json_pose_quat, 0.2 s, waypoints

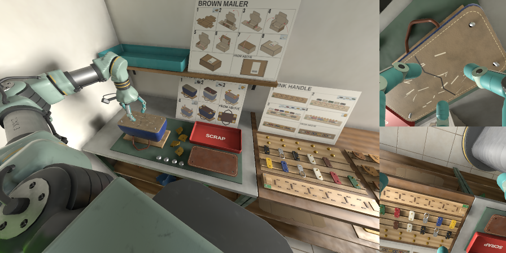R 330 -347 1117, 0 0 -100, 0 100 0, 142, tips 0 -82 147, 71 41 147, -71 41 147. L 379 536 986, 0 -1 -100, -13 99 -1, 62, tips 0 39 146, 34 -20 147, -34 -20 146. Base. Camera 93 41 1412, 60 35 -72, 50 -86 0
{"right": {"position": [0.330, -0.347, 1.117], "rotation": [0.001, 0.000, 1.000, 0.000], "gripper": 0.142, "thumb": [0.000, -0.082, 0.147], "index": [0.071, 0.041, 0.147], "middle": [-0.071, 0.041, 0.147]}, "left": {"position": [0.379, 0.536, 0.986], "rotation": [0.002, 0.065, -0.998, 0.003], "gripper": 0.062, "thumb": [0.000, 0.039, 0.146], "index": [0.034, -0.020, 0.147], "middle": [-0.034, -0.020, 0.146]}, "base": [0.000, 0.000, 0.000]}

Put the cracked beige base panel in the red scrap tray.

{"right": {"position": [0.330, -0.348, 1.117], "rotation": [0.000, 0.000, 1.000, 0.000]}, "left": {"position": [0.378, 0.564, 0.986], "rotation": [0.003, 0.132, -0.991, 0.000], "gripper": 0.061, "index": [0.034, -0.019, 0.147]}}
